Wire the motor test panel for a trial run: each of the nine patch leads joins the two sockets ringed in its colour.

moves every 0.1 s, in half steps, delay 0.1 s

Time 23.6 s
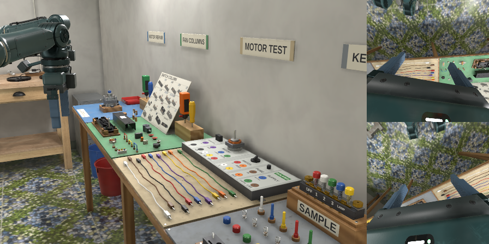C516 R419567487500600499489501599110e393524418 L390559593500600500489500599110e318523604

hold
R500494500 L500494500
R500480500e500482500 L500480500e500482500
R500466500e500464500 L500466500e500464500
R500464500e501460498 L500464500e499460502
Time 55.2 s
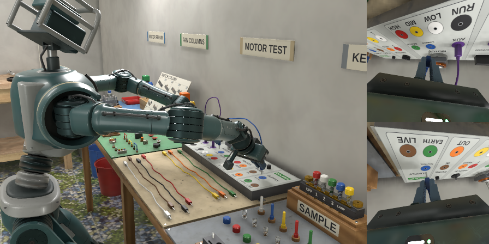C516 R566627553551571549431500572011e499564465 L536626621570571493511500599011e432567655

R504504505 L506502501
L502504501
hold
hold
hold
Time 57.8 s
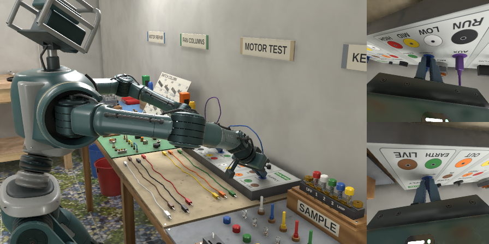C516 R567635554551571549431500572011e500568468 L538634621570571493511499599011e434571653

hold
R500496500500500500511 L500498500500500500511
R500498500 L500500500
hold
R496504498 L498502499
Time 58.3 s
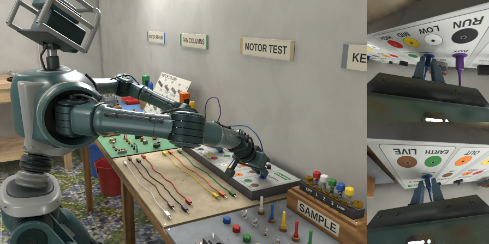C516 R567634554551571549431500572022e500568468 L538633621570571493511500599021e434571653

R487490491 L483488498e493486510
R472474481e489482465 L465472497e473476524
R452466468493496501500e484470453 L440464498504502505500e465470531
R437466462485490503500e479466450 L421466495509508514500e457460534
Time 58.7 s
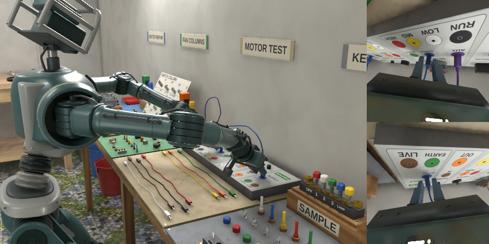C516 R562630551551571549430501572022e498564462 L533630621570571493511499599022e429567658

R431480463472484506500e486466467 L413482497516514525500e465454522
R429494467460476508500e492462489 L410494502525520534500
R421500465452472509500 L402500505527522539500
R410502461451472510500 L388502506528524542500
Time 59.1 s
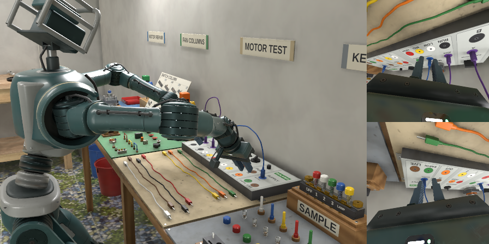C516 R549626544543581539423511562022e496558457 L516626621557582496521490597022e424559661

R400502458451472510500 L376502507528524542500e475462509
R396502456451472510500 L372500507527522539500e473462508
R398502457450472510500 L374500508529522540500e480466503
R402502459450472510500 L378502512528524542500e487474500
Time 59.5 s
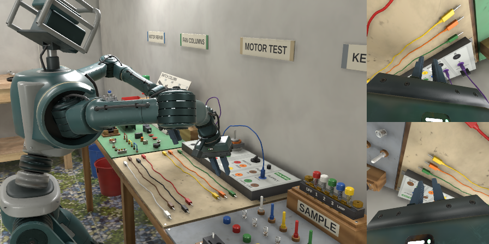C516 R528626535531594515411523538022e495552457 L490626622531595506542480588022e418551663

R411502462450472512500 L389502513528524542500e495476497
R419502466450472512500 L399502516529524540500e505478491
R426504470451472510500 L407504514529524540500e516482486
R429506471452472509500 L413506510528522542500e528486481
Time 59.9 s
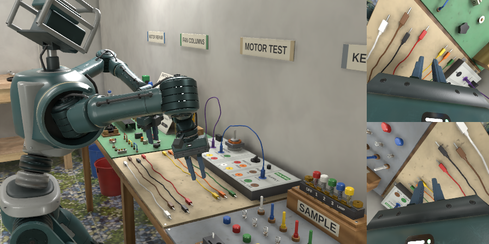C516 R508626527524596486404525509022e497546465 L465626625506597524564478574022e416545663

R437508473452474509500 L423506504529522540500
R446510478454476510500 L436508498525522538500
R457510482460478508500 L451512494522520535500
R467512485464480508500 L465512493521516529500
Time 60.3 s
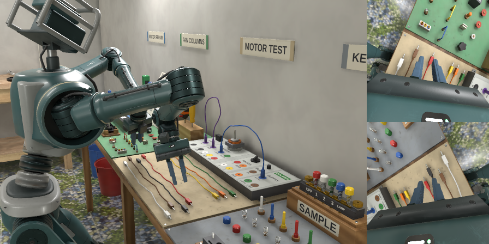C516 R494628521524587457403517481022e500544481 L448627626484588544581486557022e424543658

R476512490469482506500 L477510492518514525500
R485512494475484505500 L486510493516512522500
R490512497479488505500e499510545 L489512494513510518500
R494512499482492504500e498510542 L495512497510508515500
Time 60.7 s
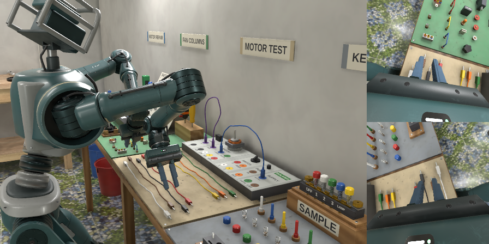C516 R489630518527576441407506464022e502547495 L442629624473576559589495546022e435546650

R498514499489494503500 L498514499506506510500
R498514499495496502500 L500514500
R500510500 L500510500
L500504500500500500500
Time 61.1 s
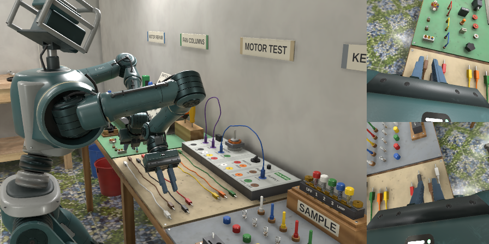C516 R488633518528571435409500460022e501549501 L442632624470571564591500542022e439549646

hold
hold
R500516500 L499516502500498500500
R500532500501500498500 L498532504
